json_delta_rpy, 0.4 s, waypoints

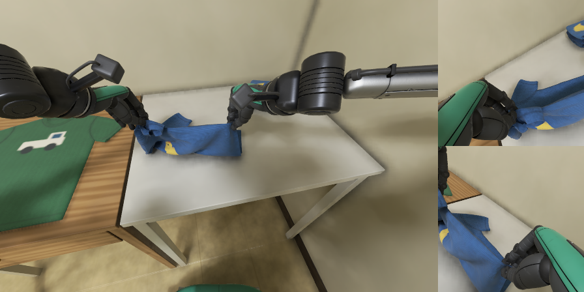R 510 -36 139, 16 24 -96, 90 35 24, 0, tips 15 38 125, 22 50 126, 5 47 125, -12 47 122, -27 49 110. L 495 188 144, 13 -24 -96, -99 -11 -11, 0, tips 18 -54 119, 22 -64 127, 4 -53 124, -12 -50 122, -28 -52 109. Base. Head 0 34. Camera 186 0 406, 68 0 -74, 0 -100 0

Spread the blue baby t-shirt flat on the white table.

{"right": {"position": {"x": -30.1, "y": -8.4, "z": -34.7}, "rotation": {"roll": -0.8, "pitch": 3.6, "yaw": 2.7}, "thumb": {"thumb_x": 2.3, "thumb_y": 22.4, "thumb_z": -8.8}, "index": {"index_x": -1.9, "index_y": -12.3, "index_z": -5.0}, "middle": {"middle_x": 0.4, "middle_y": -5.6, "middle_z": -2.6}, "ring": {"ring_x": 0.0, "ring_y": 0.3, "ring_z": 0.0}, "little": {"little_x": 0.0, "little_y": 0.4, "little_z": 0.0}}, "left": {"position": {"x": -31.6, "y": -7.2, "z": -34.9}, "rotation": {"roll": -2.9, "pitch": 5.3, "yaw": -4.2}, "thumb": {"thumb_x": 1.9, "thumb_y": -23.3, "thumb_z": -15.1}, "index": {"index_x": -2.1, "index_y": 30.7, "index_z": -13.5}, "middle": {"middle_x": 0.9, "middle_y": 7.6, "middle_z": -4.2}, "ring": {"ring_x": 0.0, "ring_y": 0.1, "ring_z": 0.0}, "little": {"little_x": 0.1, "little_y": 0.0, "little_z": 0.0}}}
